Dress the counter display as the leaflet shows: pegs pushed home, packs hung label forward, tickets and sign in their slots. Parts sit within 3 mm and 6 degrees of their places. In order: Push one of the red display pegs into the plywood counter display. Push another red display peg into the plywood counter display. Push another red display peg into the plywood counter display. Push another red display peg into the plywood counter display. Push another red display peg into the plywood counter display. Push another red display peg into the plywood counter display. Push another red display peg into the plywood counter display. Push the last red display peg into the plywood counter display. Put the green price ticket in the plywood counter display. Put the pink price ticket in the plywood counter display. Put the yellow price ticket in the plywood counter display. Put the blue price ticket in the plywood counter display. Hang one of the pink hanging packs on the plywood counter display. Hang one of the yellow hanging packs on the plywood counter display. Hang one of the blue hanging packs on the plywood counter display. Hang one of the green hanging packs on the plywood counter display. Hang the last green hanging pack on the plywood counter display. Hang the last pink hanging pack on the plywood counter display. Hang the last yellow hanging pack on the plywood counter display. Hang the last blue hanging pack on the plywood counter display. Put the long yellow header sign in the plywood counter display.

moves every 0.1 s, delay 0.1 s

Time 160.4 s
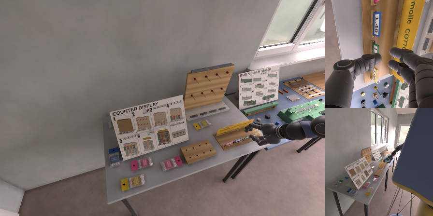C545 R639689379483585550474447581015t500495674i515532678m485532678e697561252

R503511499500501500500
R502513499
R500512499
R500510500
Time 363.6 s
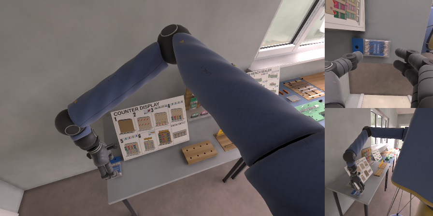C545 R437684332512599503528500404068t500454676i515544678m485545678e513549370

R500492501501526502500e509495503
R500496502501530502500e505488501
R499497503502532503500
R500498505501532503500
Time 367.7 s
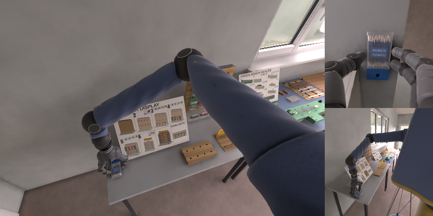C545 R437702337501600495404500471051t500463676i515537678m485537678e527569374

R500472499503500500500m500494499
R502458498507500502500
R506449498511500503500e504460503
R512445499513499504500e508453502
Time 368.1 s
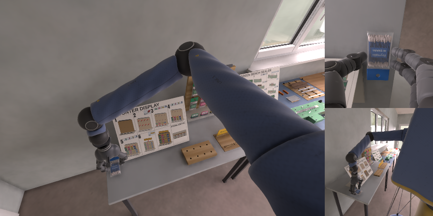C545 R438688337499600502404500471051t500463676i515536678m485537678e529557375

R521447501512499504500e514453501
R534455506510500503500
R545463511509500502500
R553474515506500501500
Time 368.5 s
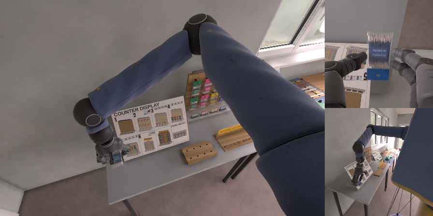C545 R449667340493598520405499470051t500463676i515536678m485537678e540538376

R557483519504500501500e563482503
R558489522504500500500e569487502
R557491524504500500500e571491498
R555492525503500500500e575495494
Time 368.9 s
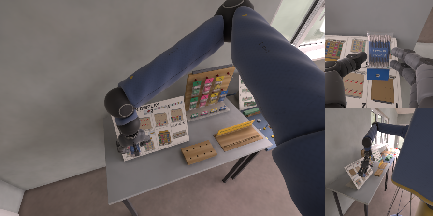C545 R474660348490596527405499470051t500463676i515536678m485537678e568532376

R555493526504500500500e578497490
R554493527504500501500e578498484
R552493527504500501500
R551493528504501500500
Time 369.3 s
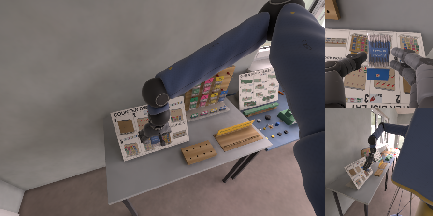C545 R498657360489594532405499469051t500463676i515536678m485537678e601530370

R551494528504501500500
R551494528504500501500e577507465
R552494528504500501500e575507460
R551493528505500501500e572510456
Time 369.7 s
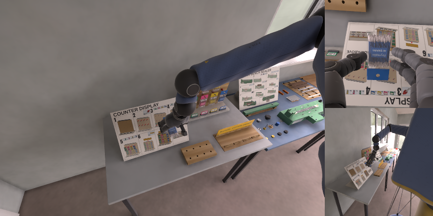C545 R520655373488592537405499470051t500463676i515536678m485537678e632533355

R550493528505500501500e569512452
R551493529504500501500e563513450
R553493529504500501500e559514447
R554493529505500501500e555515445
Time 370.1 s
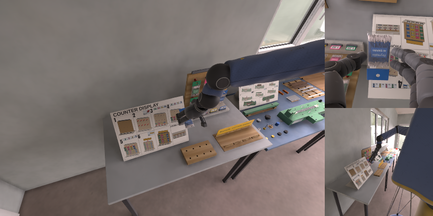C545 R543653386486590542405499469051t500463676i515536678m485537678e658537335

R554494529505500501500e549515445
R554494529504500501500e543514446
R554493529504501501500e537514449
R554492529504501501500e531512453
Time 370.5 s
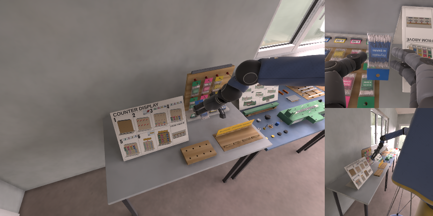C545 R567650400484587547405499469051t500463676i515536678m485537678e676542313

R554493528505500501500e526512457
R554493528505500501500e523512459
R555492529505500501500e518510465
R555493529505500501500e515508468
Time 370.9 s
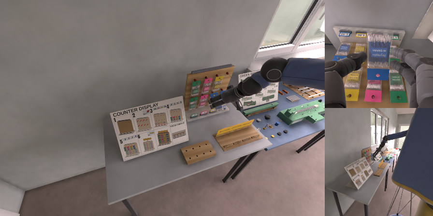C545 R591648413482584552405499469051t500463676i515536678m485537678e685547297

R553493530505500501500
R548492530506501501500
R541494527506501502500
R530495523506500502500
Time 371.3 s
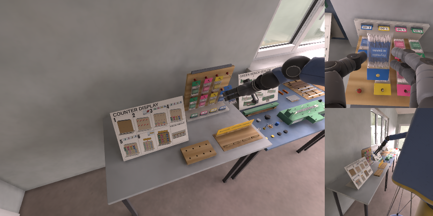C545 R614645426481579558405500469051t500463676i515536678m485537678e689550288

R519496520506500501500
R508497516505501501500
R500498509
R497498503501500500500
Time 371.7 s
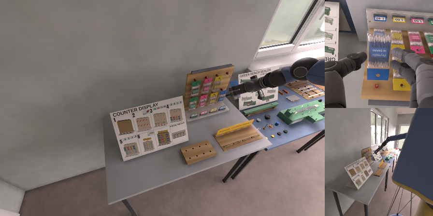C545 R622645435479575563405499469051t500463676i515536678m485537678e689551287

hold
hold
hold
hold
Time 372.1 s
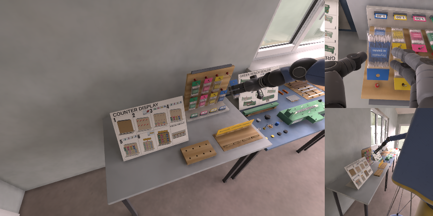C545 R621644435479574563405500469051t500463676i515536678m485537678e689551288

R498498499
R497498499
hold
hold
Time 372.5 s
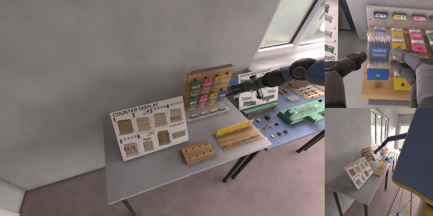C545 R621644435479574563405500469051t500463676i515536678m485537678e689551288

R498498499502500500500
R497499502509500503500
R496499506518500507500
R497499507522500509500
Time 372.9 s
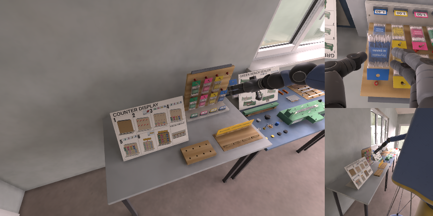C545 R620644437476565572405500469051t500463676i515536678m485537678e691554283

R497499508524500509500e504514488
R496500509522499508500
R496500509518500506500
R496500509513500505500
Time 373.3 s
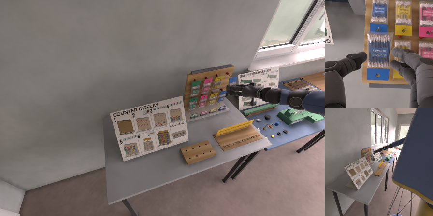C545 R618645442470539587405499468051t500463676i515536678m485537678e691559282

R496499509508500503500
R496499510506500502500
R496499510507500502500
R496501509509500503500
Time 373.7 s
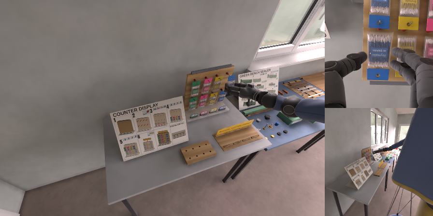C545 R617645447469528591405499468051t500463676i515536678m485537678e689562287

R496502508511500504500
R497503506511500504500
R497502504510501503500
R498501502508501502500e492509517
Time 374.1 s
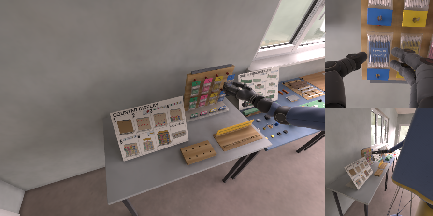C545 R616646450467513594405499467051t500463676i515536678m485537678e686567293

R498501501507500502500
R498500501505500501500
hold
hold
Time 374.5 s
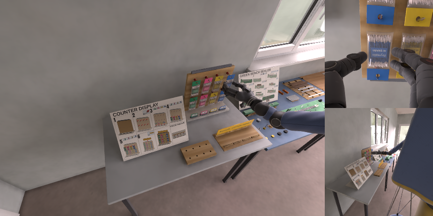C545 R616646451467506594405500467051t500463676i515536678m485537678e684569297

Rt500507499m500495499
Rt500503500i500497500m500498500
Rt500499500i500501500m500501500
Rt500498500i500502500m500502500
Rt500497500i500503500m500503500
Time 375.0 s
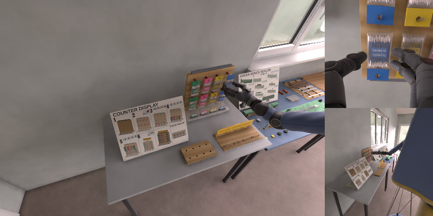C545 R616646451467506594405500467052t500462677i515537678m485537678e684569297

Rt500497500i500504500m500504500
Rt500496500i500504500m500504500
hold
Ri500502500
hold
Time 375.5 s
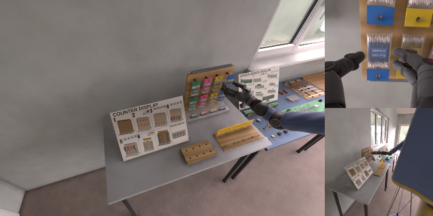C545 R616646451467506594405500467063t500457677i515542678m485542678e684569297

Rt500499500
R500498497
R501498495
R500498494
hold
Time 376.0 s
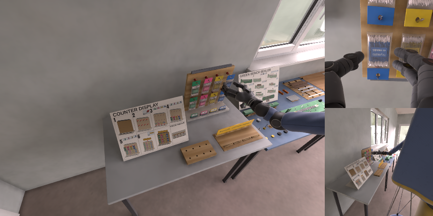C545 R616646449468506594405500467063t500456677i515542678m485542678e685569296

hold
R500498499t500501500i500499500m500499500
R501496495501500500500t500509500i500491500m500491500
R502492491t500512500i500488500m500488500
R501488492501500501500t500512500i500488500m500488500
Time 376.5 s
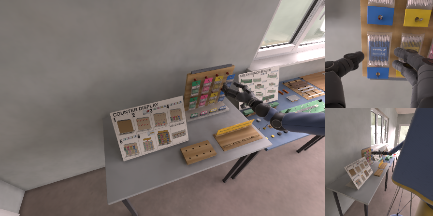C545 R617646448468506594405500468055t500460677i515538678m485539678e686569294

R499484496502500501500t500512500i500488500m500488500
R498482499502500500500t500502500i500498500m500499500
R499482500t500505499i500496499m500496499
R499482500502500500500t500501500i500499500m500499500
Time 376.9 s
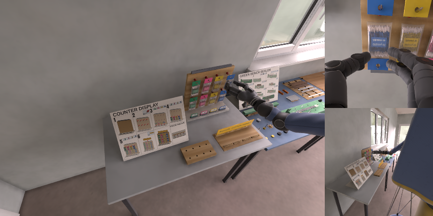C545 R617640447468504595405500468034t500471677i515527678m485528678e687567291

R499483499t500504499i500496499m500497499
R499484499502499500500t500502500i500498500m500498500
R499484500t500501500i500499500m500500501
R498488502501500500500t500503499i500498499m500498500
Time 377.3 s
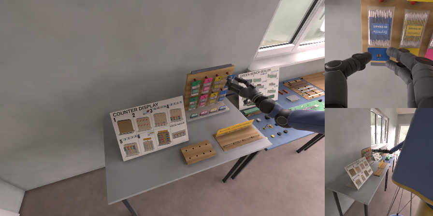C545 R617633447467501594406500467028t500474676i515525678m485526677e688566289

R498492503t500499500i500501500m500501500
R497496504501500500500t500502500i500498500m500498500
R497497504t500500501i500499501m500498500
R497498504t500501500i500499500m500499500
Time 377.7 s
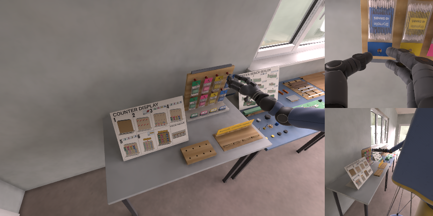C545 R616631449467500594406501467027t500475676i515524678m485525678e687566291

R497498504t500500501m500498500e496498510
R497498504t500502500i500498500e496498510
R497498504t500505498i500496499m500496499e497500507
R498499502t500505498e498502504
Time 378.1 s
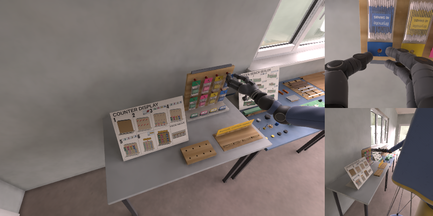C545 R615631452467500594406501467024t500476677i515523678m485523678e686565293

R498498501t500502500i500498500m500498500e498502504
Re499502502
Rt500499501i500501501m500501501
R500498497i500502500
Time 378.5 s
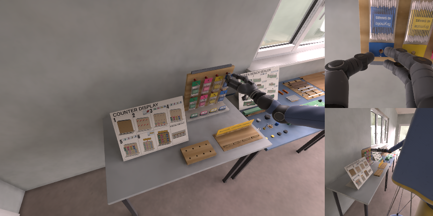C545 R615631452467500594406501467019t500479676i515520677m485521678e686566294

R500498495t500499500m500502500
R500498496t500497500i500503500m500502500
hold
hold
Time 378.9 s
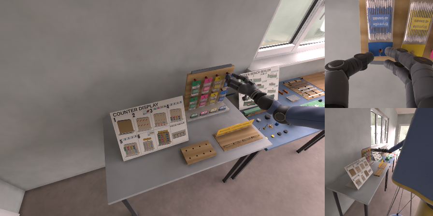C545 R616631452467500594406501467023t500477676i515522677m485523678e687566293

hold
hold
R502496500
R505494501
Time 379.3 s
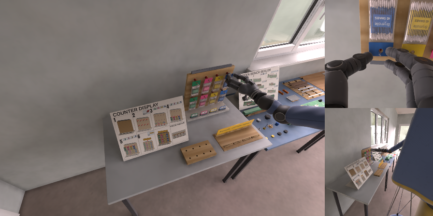C545 R616631452467500594406501467025t500475676i515523678m485523678e687566293

R505494501
R503495500
hold
hold
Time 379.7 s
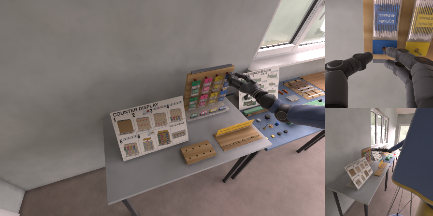C545 R618629452467500594406501467025t500475676i515523678m485523678e687565292

R497499498
R495501497
R494502497
R493502498
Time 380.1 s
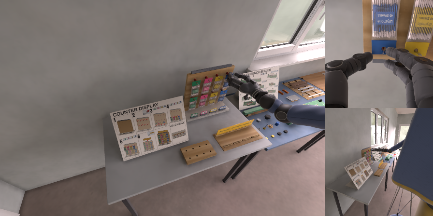C545 R617630452467500594406501467025t500475676i515523678m485523678e687566292

hold
R497499500
R498498500
R498498500
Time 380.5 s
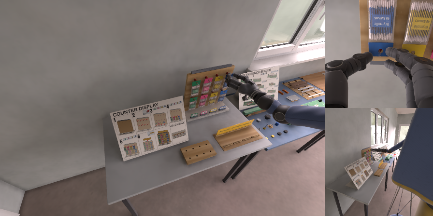C545 R615631452467500594406501467025t500475676i515523678m485523678e686566293

hold
hold
R499498497
R500498496
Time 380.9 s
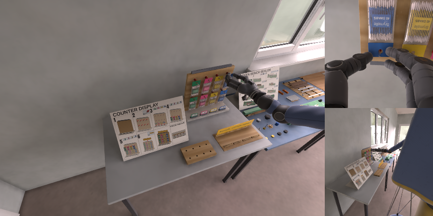C545 R615631452467500594406501467025t500475676i515523678m485523678e686566293

R500498496
hold
hold
hold
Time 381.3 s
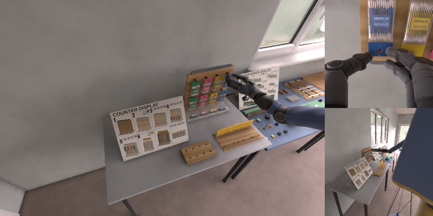C545 R615631451467500594406501467025t500475676i515523678m485523678e687566293

R502495501
R505493502
R505493501
R504495500
hold
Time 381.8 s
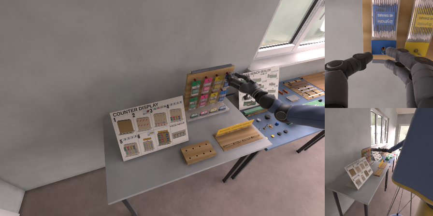C545 R617629452467500594406501467025t500475676i515523678m485523678e687565291

R499498498
R497500497
R495501497
R493502498
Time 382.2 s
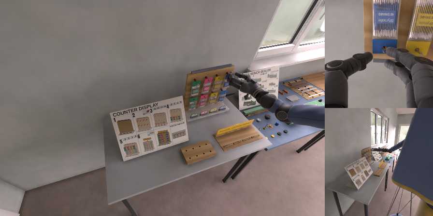C545 R617629452467500594406501467025t500475676i515523678m485523678e687566292

R493502498
R495501499
R497499500
hold
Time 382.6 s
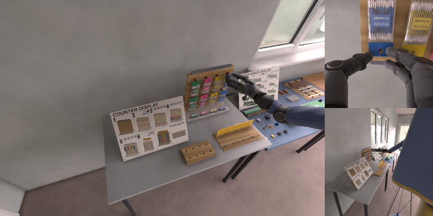C545 R615631452467500594406501467025t500475676i515523678m485523678e686566293

R498497500
hold
R499498499
R500498497
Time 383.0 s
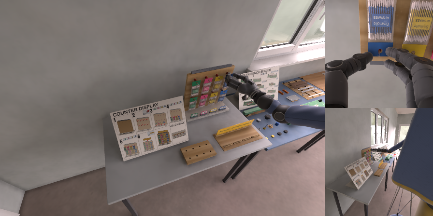C545 R615631452467500594406501467025t500475676i515523678m485523678e686566293

R500498496
R499498496
hold
hold
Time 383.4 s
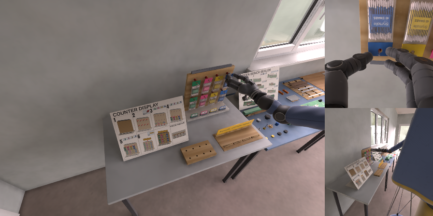C545 R615631451467500594406501467025t500475676i515523678m485523678e687566292

hold
R503498488
R505498476e507497483
R500498471e507495483
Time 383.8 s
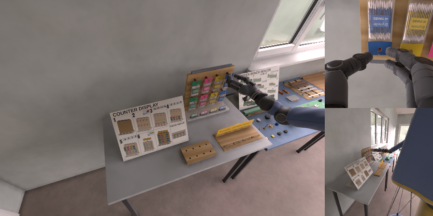C545 R617631446467500595405501467025t500475676i515523678m485523678e689566288

R487497472
R470499471
R455499470
R446498472
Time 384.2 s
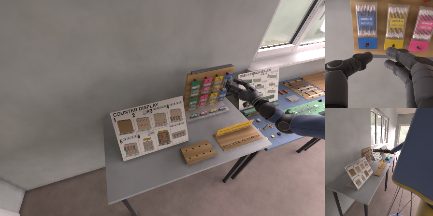C545 R605631435468500595405501468025t500475676i515523678m485523678e689566285

R442499475e492506520
R440499480e488509528
R439498485e484512534
R440499490e481515537
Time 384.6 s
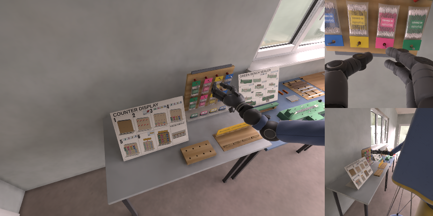C545 R583631427468500595405501468025t500475676i515523678m485523678e687569292

R444498495e479514538
R457499502e482511531
R471498507e486506523
R484498509
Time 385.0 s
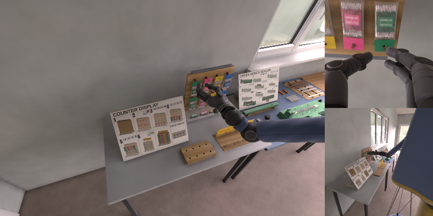C545 R562631427467500595405501467026t500475676i515523678m485523678e677575310

R492498510500500500500
R495499511
R496498510
R497498506
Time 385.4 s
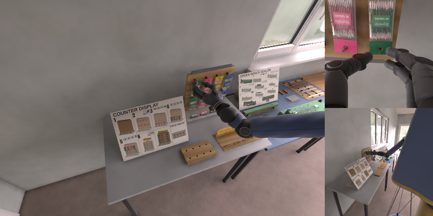C545 R559631432467500595405501467026t500475676i515523678m485523678e674575314

hold
hold
hold
hold
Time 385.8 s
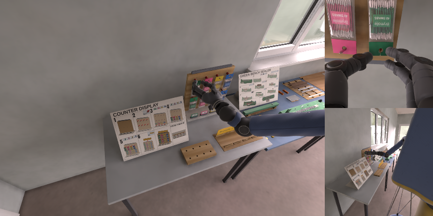C545 R559631433467500595405501467026t500475676i515523678m485523678e674575314

R500496500
R502493501
R503494500
R503497500
R503498500
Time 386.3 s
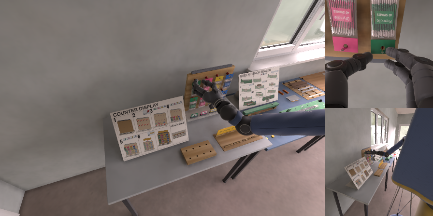C545 R560630433467500595405501467026t500475676i515523678m485523678e675574313

R502498500
R501498499
hold
R497498499
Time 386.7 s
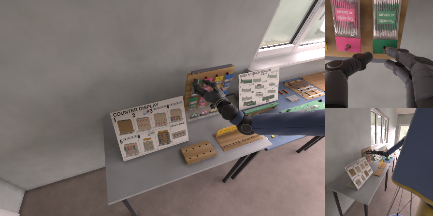C545 R561629433467500595405501467026t500475676i515523678m485523678e676574312

R495499498
R494500497
R494501496
R495502497
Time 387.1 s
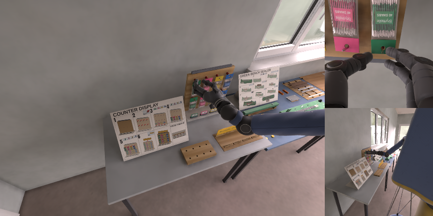C545 R560630433467500595405501467026t500475676i515523678m485523678e675575314

R497503497
hold
hold
hold
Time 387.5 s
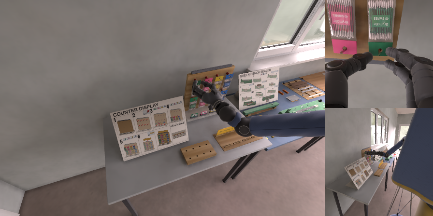C545 R559631432467500595405501467026t500475676i515523678m485523678e674576314

R502498487e505497493
R507499475498500501500e511494484
R513500472489501506500
R517504474478501511500
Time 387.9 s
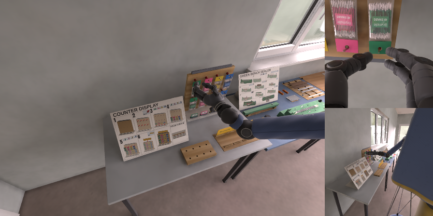C545 R561632426467503594405498467026t500475676i515523678m485523678e679573307

R523509479473503513500
R528514482473504513500
R531518485473506512500
R534520487473508512500
